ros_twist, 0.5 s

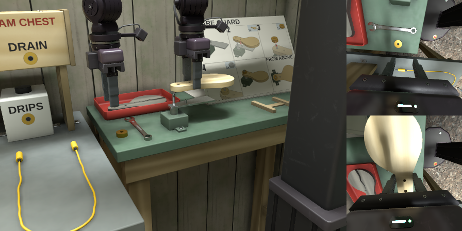R 363 4 118, 0 0 -100, -100 -3 0, 44. L 331 235 112, -1 0 -100, -100 -3 1, 46. Base. Camera -378 377 330, 86 -37 -35, -40 -92 -2

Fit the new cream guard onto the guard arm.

right_twist: {linear: {x: -0.001, y: 0.024, z: -0.021}, angular: {x: 0.00, y: 0.01, z: -0.02}}
right_gripper: {position: 0.034}
left_twist: {linear: {x: 0.000, y: 0.000, z: 0.000}, angular: {x: 0.00, y: 0.00, z: 0.00}}
left_gripper: {position: 0.046}
cmd_vel: {linear: {x: 0.000, y: 0.000}, angular: {z: 0.000}}
